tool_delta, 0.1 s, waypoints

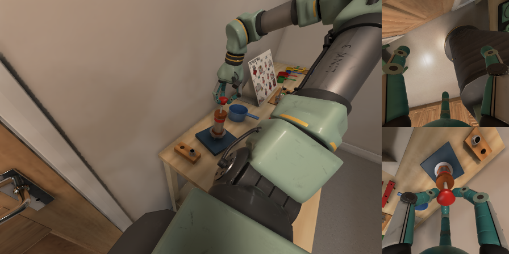R 136 307 526, -6 100 6, -87 -8 49, 30, tips 0 -22 146, 20 12 146, -20 12 146. L -294 329 -67, 0 100 0, 52 0 85, 142, tips 0 82 147, 71 -41 147, -71 -41 147. Base. Head -59 41. Camera 550, 0 66 75, 100 0 0

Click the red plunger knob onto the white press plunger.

R501501501500500500485t500525487i470482480m531482479 L500500500500500500500 B501500501 E504500
